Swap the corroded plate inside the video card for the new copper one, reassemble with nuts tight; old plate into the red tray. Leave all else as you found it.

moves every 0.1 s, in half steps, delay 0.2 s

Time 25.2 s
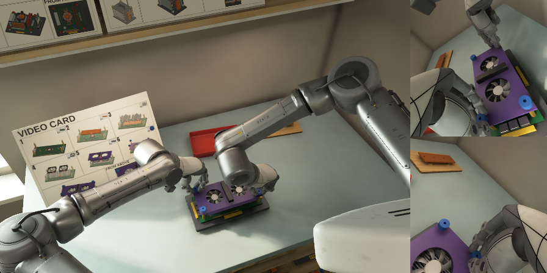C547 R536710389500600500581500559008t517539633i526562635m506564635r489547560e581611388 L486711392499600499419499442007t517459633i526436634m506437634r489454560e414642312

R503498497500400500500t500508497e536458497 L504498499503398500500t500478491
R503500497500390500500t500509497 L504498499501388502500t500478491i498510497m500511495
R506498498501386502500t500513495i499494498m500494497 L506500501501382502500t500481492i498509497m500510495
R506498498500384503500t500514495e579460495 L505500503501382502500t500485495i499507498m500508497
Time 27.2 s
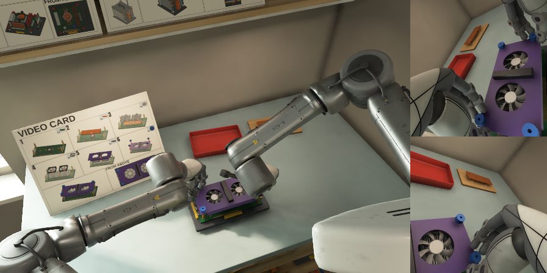C547 R536710389499600500558500582023t515531634i526570635m506570635r489543570e588608389 L486711392498600499442499419022t515468634i526430636m507430635r489457569e412650308

R501500502499584498500 L500494503499582498500e526494538
R500500500500590500500 L501494502499590498500
R503500500500604500500 L503496500499606498500
R503500500500614500500t501504500i500496500m501498501 L507496499496618498500t500498501i500504500m500504500r500500501
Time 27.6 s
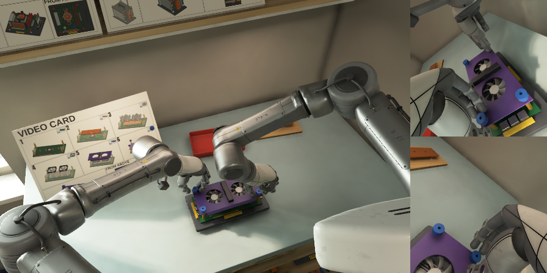C547 R536710389500600500596500528023t515531634i526570635m506570635r489543571e582615389 L486711392498600500404499471023t515469634i526429635m507429636r489457571e415639314

R506502501500616500500t501505500i500495500m501496501 L508498501497618500500t501497501i500505500m500506500
R506500501500590500500t501505500i500494500m500496500e531536506 L507496499497592500500t501496500i500505500
R504500499498544501500t500501500i500499500m500499500 L506496498496544501500t500498499i500501499m500501499e546498538
Rt501507498i499496499m500496498r500500499 L502496496498512501500t501492498i499503499m500503498r500500499
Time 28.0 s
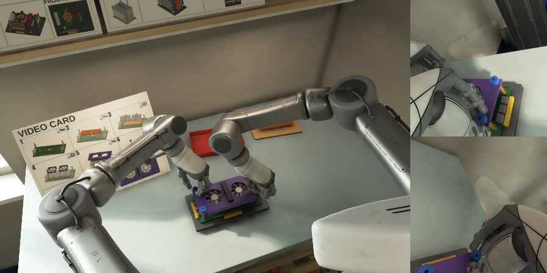C547 R536711389501600500585499447016t516535634i526566636m507568636r489543571e586626390 L486711393501600501415500552017t516467635i526433636m507434636r489457572e429644329

Rt502517494i499492497m500491496r500500497 Lt502483494i498509497m500508496r500500497
Rt503526490i498487495m499487494 Lt503474490i498513496m499513495
Rt502525490i498487495m499488495r500500497 Lt502475490i498513496r500500497
R502496499500492500500t502524490r500500497 L500498497498492501500t502476491r500500497
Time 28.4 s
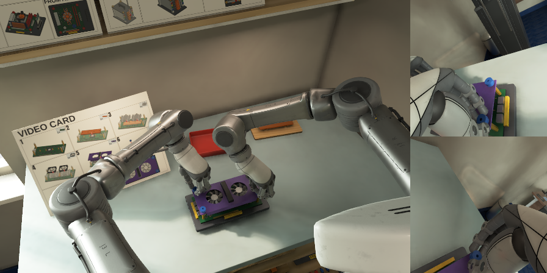C547 R536711389500600499579499438009t517539633i526563635m507565634r489543569e589627391 L486710393501600500421500561008t517461633i525436635m507437634r489457570e433643334

R502496499501450502500t501516494i498491497m500492497r500500497 L500500497501450502500t502477490r500500497
R502498496501406502500t501514495i498493497m500493497r500501497 L500500497501406502500t502479491r500500497e434498440
R498498494502386499500t500513495r500501497 L498498494500386500500t501483494i498509497m501507497r500499497
R499498496502384499500t501514495r500501497 L499500496502384499500t500486495i498508497m501506497r500499497
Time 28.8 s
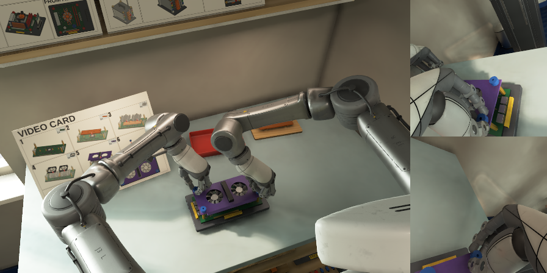C547 R536711389499600499592501461008t517539633i526562635m507564634r489543565e587626390 L486710393499600500408499539006t517460633i526436635m506438634r489457566e430643331

R502498496500394500500t501515495r500501497 L500500497502394499500t500488496m500505498r500499497
R503498497500406500500t501518493i498491497m499491496e495456494 L502500496503406497500t500490497i499506498m500504498
R503498497500412500500t501520492i498490496r500501499 L503500495503412497500t500492497r500499498e472522453
R503496497502414499500t501520493i498490497r500502499 L503500495502414499500t500490497
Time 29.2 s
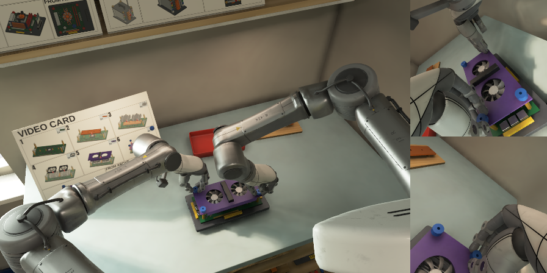C547 R536711389500600499591500542008t517539633i525563635m507564634r489545561e582616389 L486710392499600498409498459007t517460633i526436635m506438634r489456562e416640316

R503498497500414500500t501520493 L505500496503412500500t500489496i498507498m500506498r500498499
R504498499500406500500t501519493 L506500498503404500500t500486495i498508497m499507497
R506498498501394502500t501518493m500492497 L507500499503392500500t500486495i498509497
R506498498500386503500t500516494i499492497m500494497 L506500501501384502500t500486495
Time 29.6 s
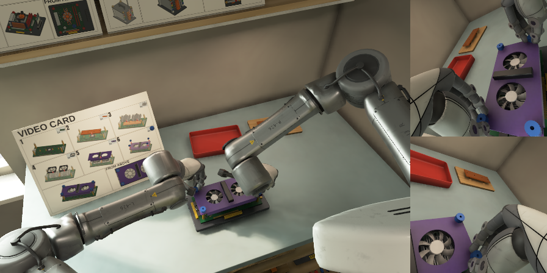C547 R536711389501600499545500589007t517540633i525563635m506564634r489547560e585607388 L486710392500600499454499411008t517461633i526436635m507437634r489454560e412648308

R504498499498384501500t500513496i499494498m500495498e580458494 L506500501501382502500t500486495i498508497e572572557
R504498499498384501500t500506498i500497499m500497499 L506500501500382503500t500493498i499503499m500503499
R504498499498384501500t500501500i499500500m500499500 L504500502500382503500t500499500i500499500m500499500e597548576
R504498499500414503500t500500499i500501500m500501500 L506500501501412504500t500500499
